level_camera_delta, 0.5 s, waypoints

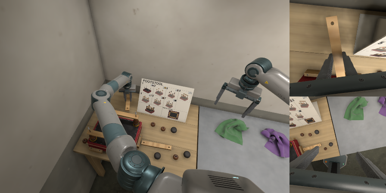R 450 660 488, 0 100 0, 82 0 -57, 128. L -111 1063 857, 0 100 1, 100 0 -1, 31. Base. Camera 1176, 2 76 64, 100 -3 0

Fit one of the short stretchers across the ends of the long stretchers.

R501500501 L504381426499506499469 B500500500
